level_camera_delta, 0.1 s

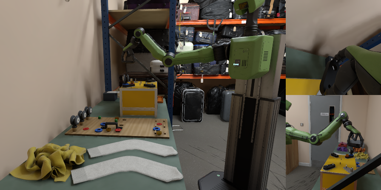R -109 18 1366, 5 99 10, -85 -1 53, 89, tips 15 -4 124, 24 100 125, 6 100 125, -11 43 56. Base. Camera 391, 0 20 98, 100 0 0

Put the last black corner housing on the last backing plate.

R517487546501516503485t502532500i498481502m500485500r500500500 B500500500
